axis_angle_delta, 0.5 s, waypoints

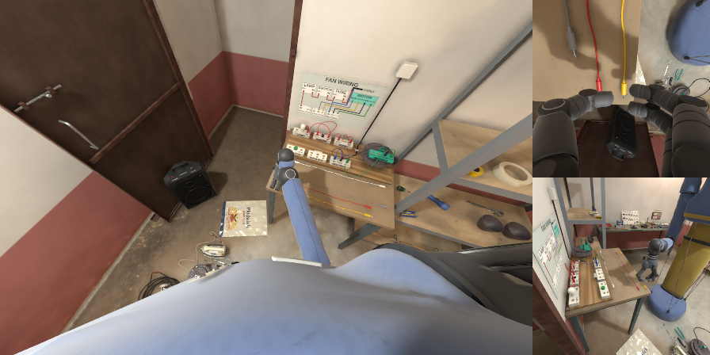R 652 -121 844, 9 6 -99, -88 47 -5, 21, tips 0 -23 159, 15 21 160, -15 21 160. Base. Camera 124 -9 1735, 53 -4 -84, -8 -100 0

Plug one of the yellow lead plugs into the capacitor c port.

position: 0.1 0.8 -2.9; rotation: -0.01 0.78 0.62 5.3; gripper: 2.1; thumb: 0.0 0.0 0.0; index: 0.0 0.0 0.0; middle: 0.0 -0.1 0.0
base: 0.0 0.0 0.0
